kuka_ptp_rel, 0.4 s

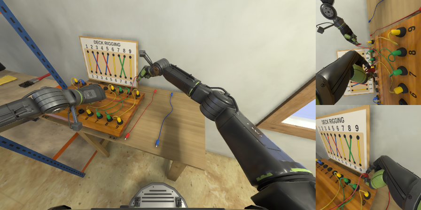R joints 79 1 -69 48 63 -43 65, 691 126 163, 4 71 -71, 100 -7 -2, 4, tips 15 34 123, 16 60 125, 7 45 63, -10 43 56, -22 41 51. L joints 86 78 -87 127 47 -47 -8, 501 304 160, 61 40 -68, -54 84 1, 3, tips 17 -34 124, 16 -60 125, 7 -45 63, -10 -43 56, -22 -42 50. Torso joints 414. Base. Head 0 46. Camera 104 2 525, 69 0 -72, 0 -100 0

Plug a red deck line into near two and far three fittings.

R: PTP_REL {A1 0.10, A2 -0.58, A3 -0.03, A4 -0.85, A5 0.11, A6 0.09, A7 -0.32}
R: GRIP(0.0)
L: PTP_REL {A1 -0.08, A2 0.16, A3 -0.07, A4 -0.33, A5 0.24, A6 0.46, A7 -0.32}
L: GRIP(0.0)
SET_base({forward 2.2, left 5.5, turn_left 0.13})
